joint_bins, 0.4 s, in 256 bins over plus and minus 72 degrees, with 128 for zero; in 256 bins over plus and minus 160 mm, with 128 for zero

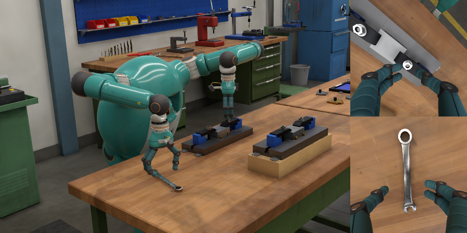R joints 123 89 -104 93 106 -78 131, 523 -399 41, -1 -1 -100, -26 -97 1, 73, tips 0 -51 145, 12 40 142, -12 39 142. L joints 124 61 -77 115 -73 90 -153, 431 94 109, 0 1 -100, -58 81 1, 27, tips 0 23 145, 12 -21 146, -12 -21 146. Torso joints 385. Base. Camera 1601 -1388 665, -68 67 -28, 71 70 -5

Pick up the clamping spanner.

128 128 128 128 128 128 128 90 128 137 118 128 117 123 128 117 123 122 145 127 120 126 130 135 57 128 128 128 128 128 128 128 128 128 128 128 128 128
